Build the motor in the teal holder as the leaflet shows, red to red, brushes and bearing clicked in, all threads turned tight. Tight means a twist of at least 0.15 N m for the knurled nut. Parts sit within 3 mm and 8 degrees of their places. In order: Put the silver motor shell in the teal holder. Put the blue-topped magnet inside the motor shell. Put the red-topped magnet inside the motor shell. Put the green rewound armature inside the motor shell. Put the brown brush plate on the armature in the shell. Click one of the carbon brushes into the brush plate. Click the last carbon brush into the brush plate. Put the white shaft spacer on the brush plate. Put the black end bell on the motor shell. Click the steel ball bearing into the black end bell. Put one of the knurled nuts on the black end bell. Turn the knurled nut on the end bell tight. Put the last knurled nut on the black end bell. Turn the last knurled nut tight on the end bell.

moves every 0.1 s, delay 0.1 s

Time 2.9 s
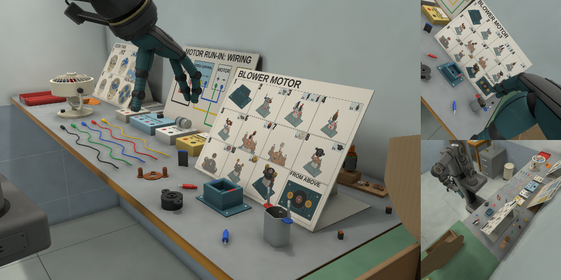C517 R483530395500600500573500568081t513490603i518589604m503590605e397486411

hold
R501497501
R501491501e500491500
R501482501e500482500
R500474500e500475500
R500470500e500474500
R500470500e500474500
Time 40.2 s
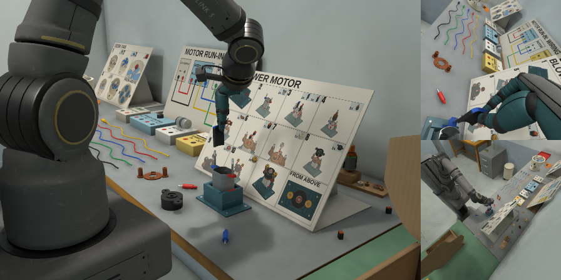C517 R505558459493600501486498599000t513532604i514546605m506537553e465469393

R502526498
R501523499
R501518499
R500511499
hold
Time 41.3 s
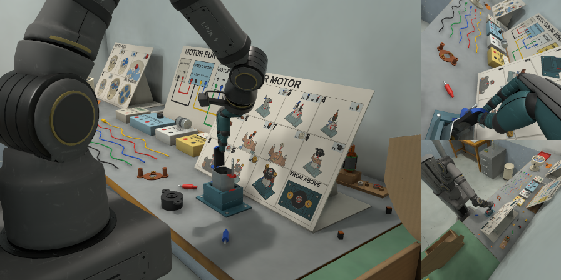C517 R506570458490600501486498599000t513532604i514546605m506537553e469473398

R502502499
R501503500500500501500
R500504500
R500504501
R500504501
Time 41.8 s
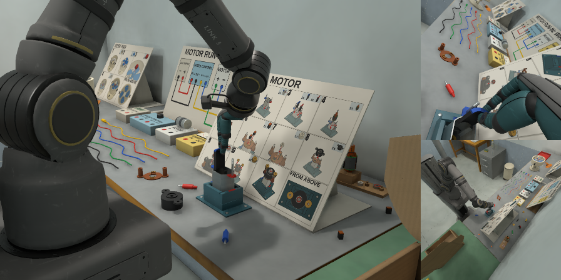C517 R506571458488599501485497599000t513532604i514546605m506537553e470474398

R500505500
R500506500
R500506500
R500506500
R500506500
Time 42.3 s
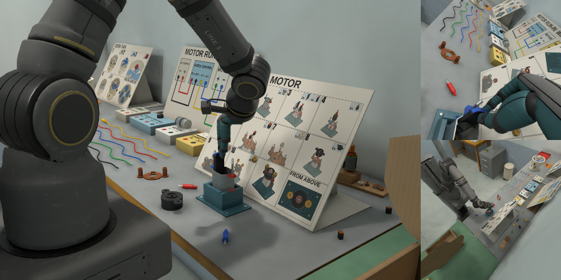C517 R506574458488599501485497599000t513532604i514546605m506537553e471475400

R500507499
R501507500
R501507500
R501506500
R500507499
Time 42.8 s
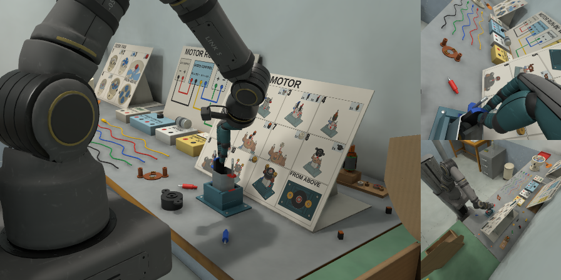C517 R506577459488599501485497599000t513532604i514546605m506537553e473476401

R500507499
R500507500
R501506500
R500506500
hold
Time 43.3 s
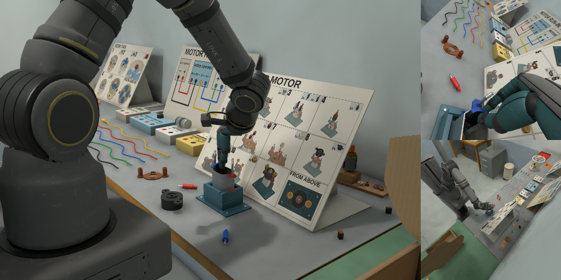C517 R506580458488599501485497599000t513532604i514546605m506537553e474477402

hold
R500499500
hold
hold
R501500499
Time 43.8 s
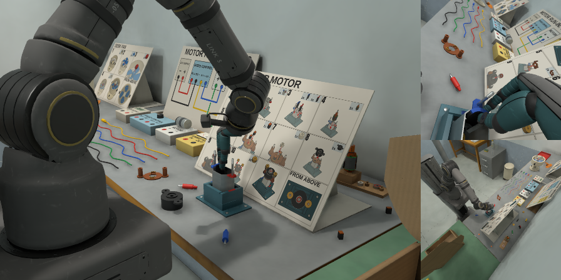C517 R506580459488599501485497599000t513532604i514546605m506537553e474478402

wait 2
Rt501505498i501495498m500501499
Rt500502499i500498499m500501500
Rt500499500i500501500m500499500
R500500500t500499500i500501500m500499500
Rt500498500i500502500
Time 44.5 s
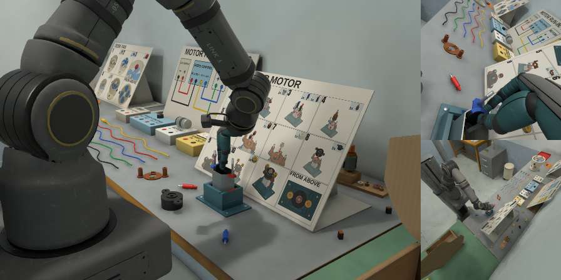C517 R506580458488599501485497599000t513531604i514547605m506537553e474478402

Rt500497500i500502500
Ri499503500
Ri499503500
hold
Ri500501500m500500502
